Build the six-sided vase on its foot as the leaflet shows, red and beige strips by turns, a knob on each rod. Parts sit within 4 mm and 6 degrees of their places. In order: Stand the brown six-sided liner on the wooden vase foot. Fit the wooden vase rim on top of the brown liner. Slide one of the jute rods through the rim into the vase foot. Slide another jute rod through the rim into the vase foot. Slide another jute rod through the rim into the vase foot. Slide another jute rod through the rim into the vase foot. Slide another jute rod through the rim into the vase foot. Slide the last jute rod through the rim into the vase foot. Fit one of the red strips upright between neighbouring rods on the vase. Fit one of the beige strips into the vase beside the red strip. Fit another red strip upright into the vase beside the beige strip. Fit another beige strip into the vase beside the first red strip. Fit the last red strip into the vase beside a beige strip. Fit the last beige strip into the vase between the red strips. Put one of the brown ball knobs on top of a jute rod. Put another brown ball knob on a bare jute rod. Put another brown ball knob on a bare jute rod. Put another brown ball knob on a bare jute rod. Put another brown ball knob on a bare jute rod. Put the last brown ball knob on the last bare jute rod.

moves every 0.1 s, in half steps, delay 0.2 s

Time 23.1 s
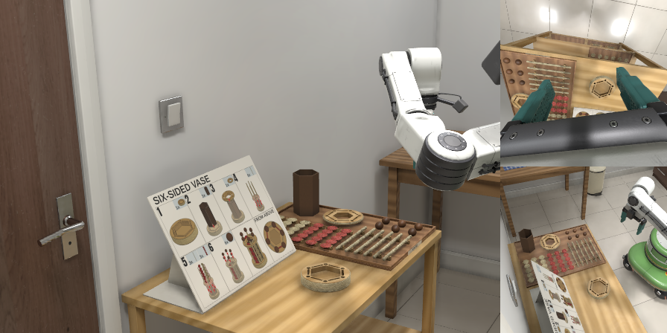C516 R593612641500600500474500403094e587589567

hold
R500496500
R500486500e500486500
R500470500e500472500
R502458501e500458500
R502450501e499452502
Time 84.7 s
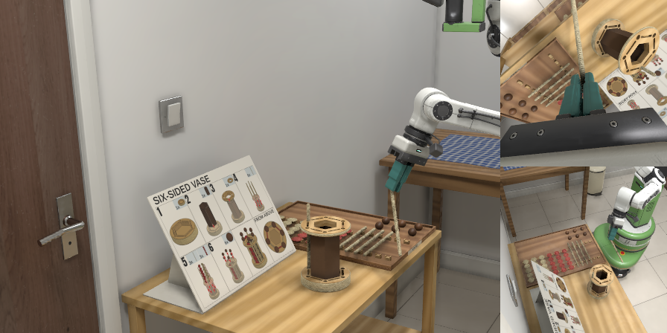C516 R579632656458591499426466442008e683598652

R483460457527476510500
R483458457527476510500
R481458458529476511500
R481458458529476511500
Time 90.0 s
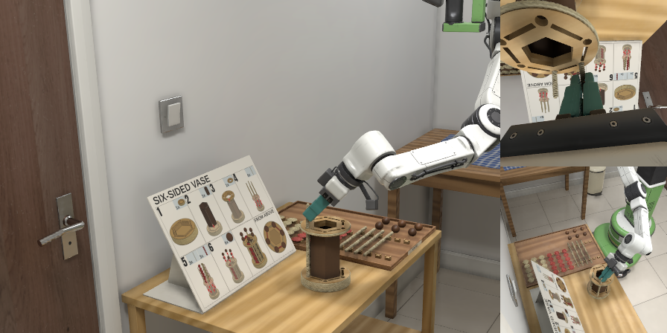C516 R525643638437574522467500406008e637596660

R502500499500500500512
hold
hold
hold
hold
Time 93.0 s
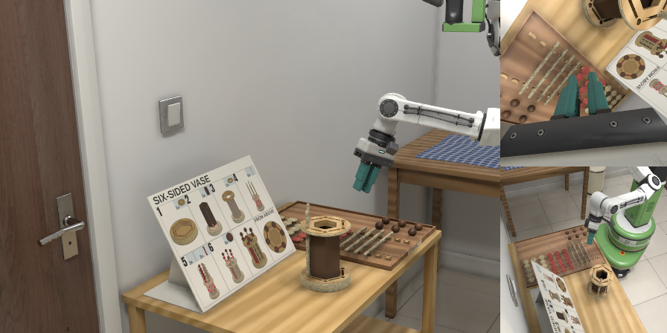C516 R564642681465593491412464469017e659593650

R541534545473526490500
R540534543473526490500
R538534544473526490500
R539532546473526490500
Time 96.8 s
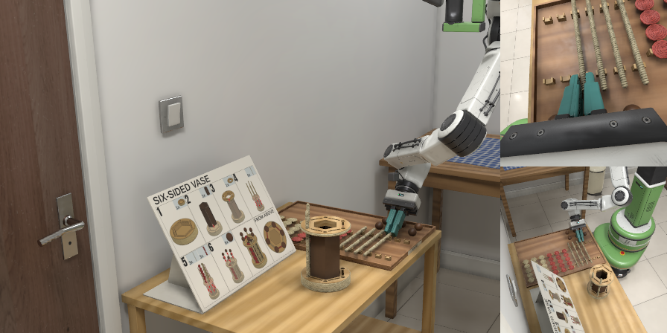C516 R589685707458567439417500556010e626602672

R502496499
R503480501
R499462498502500499500
R497444486509494501500e511470465
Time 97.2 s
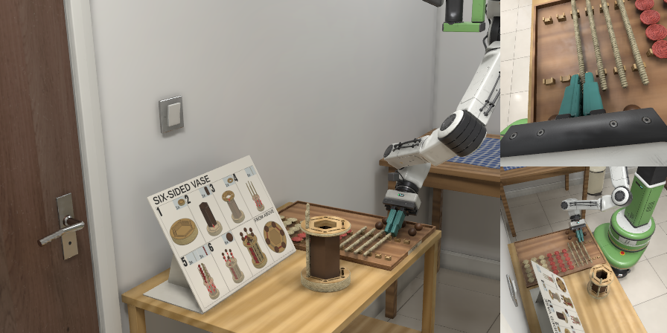C516 R589684707458567439417500556008e626601672

R494434470516488503500e528462446
R490442459523484505500
R488454451527480506500
R488460447529478505500
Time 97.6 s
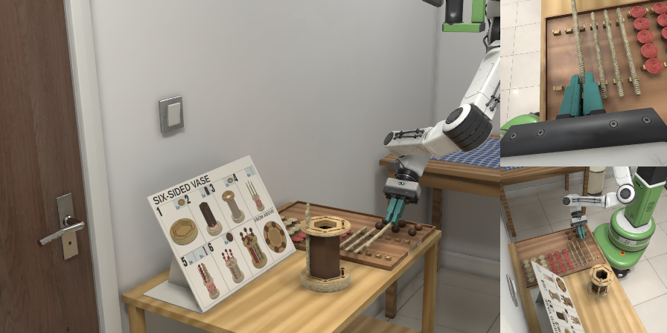C516 R589672703460571442414494551008e631594661

R488462447532478506500
R487462448532478506500
R487460449532478506500
R487460449530478507500
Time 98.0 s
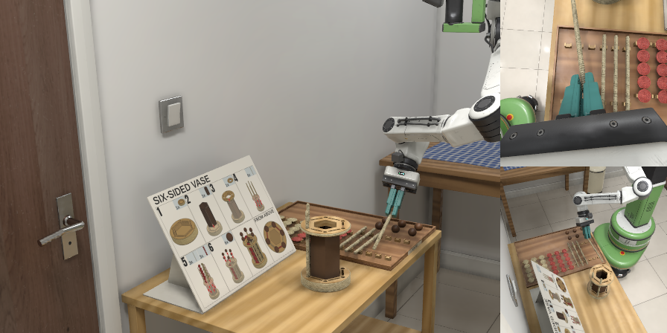C516 R586664692466581453408481534008e645585650

R487460448529478505500
R487460448531478504500
R487458448532478506500
R487460449532478506500
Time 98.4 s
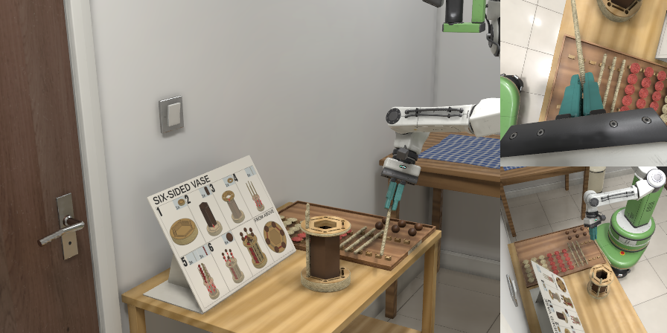C516 R583655681469589467405472513008e660579643

R487460449530478507500e557494493
R485458450530478507500
R485458450532478506500
R485458450532478506500
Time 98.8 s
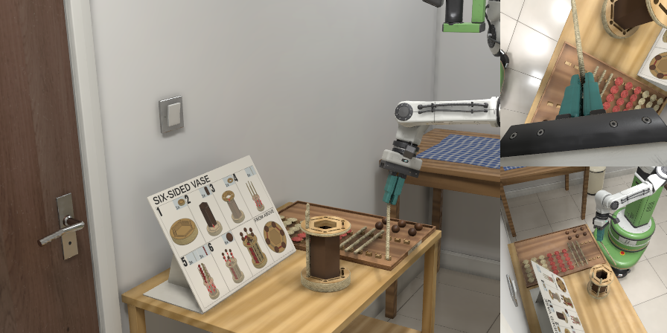C516 R580646670469594483406467490008e671577641

R485458450530478507500
R485458450530480507500
R485458450532480506500
R485458450532478506500
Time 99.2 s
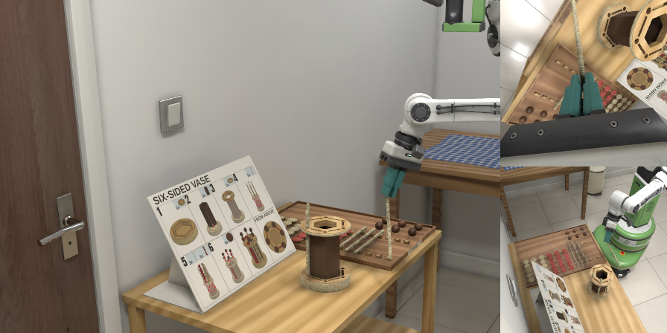C516 R577637660466594499411468467008e678577641

R485456448530478507500
R485456448530478507500
R485456448529478505500
R483456449531478504500
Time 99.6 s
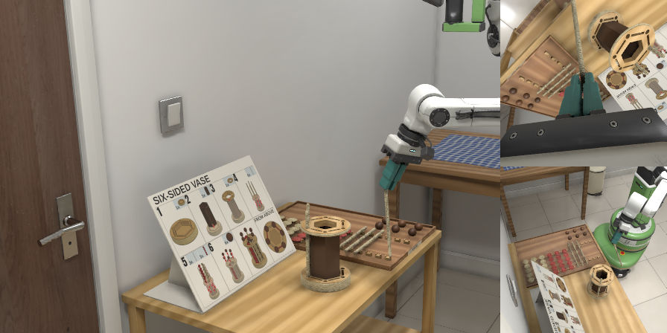C516 R574628649461591515419474447008e679579642

R483456449532478506500
R483456451530478507500e487496498
R483456451530478507500e484492497
R484458453527480506500
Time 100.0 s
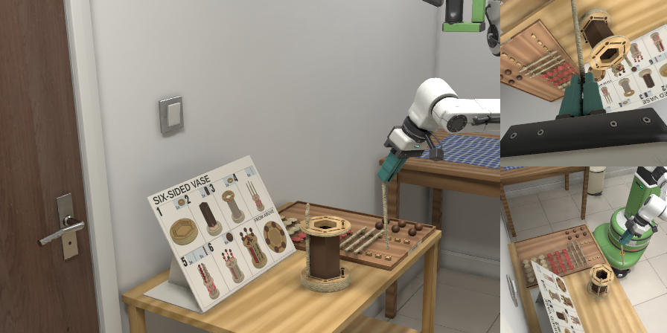C516 R571620639455585527429484431008e677579642

R486464458523482505500
R490474472516486503500
R496484482509492501500
R497492492504496501500
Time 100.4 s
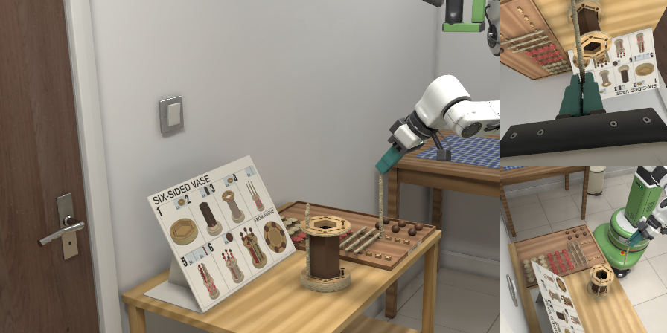C516 R567610628446576537442498419008e672578642

R499496496
hold
hold
hold
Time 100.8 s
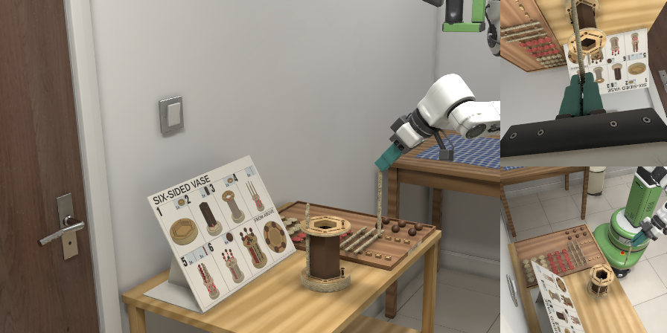C516 R566609626445574537444500417008e672577641

R487492506
R473482515
R458474527
R447472537e465480497
R439478552e460484499
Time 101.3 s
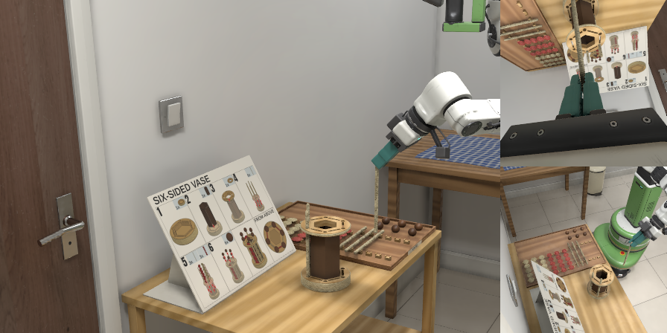C516 R563606628445575537444500417008e668576641

R437488563e459492503
R438498572e460500507
R440504573e456502508
R448506566e463502508
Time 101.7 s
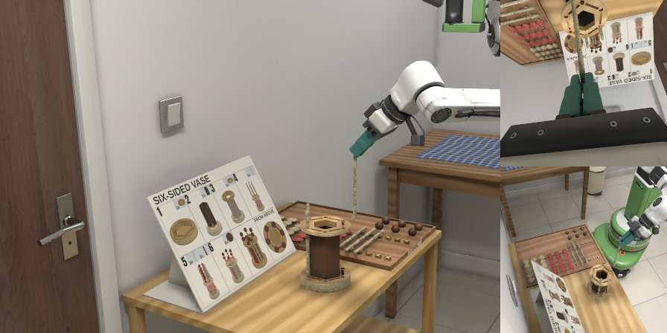C516 R550603640445575537444500417008e659574642

R457504555
R470502537
R482500523
R491500511
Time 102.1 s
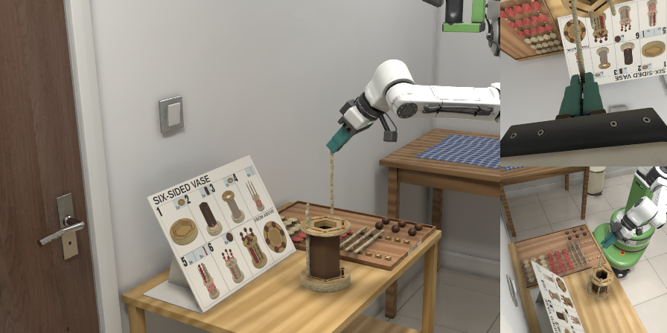C516 R539604653445575537444500417008e652574643

hold
hold
hold
R501506502
